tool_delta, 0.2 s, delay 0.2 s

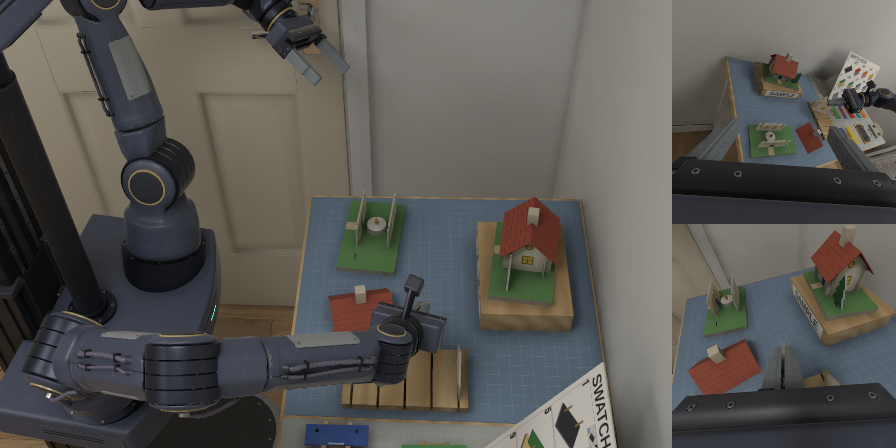R 74 1209 910, 28 57 77, 94 0 -34, 2. L -73 1042 1344, 65 48 -59, -41 -43 -80, 110. Base. Camera 2136, -4 74 68, 100 6 0

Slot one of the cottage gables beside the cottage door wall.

R534468533470500521498 L500500500 B500500500
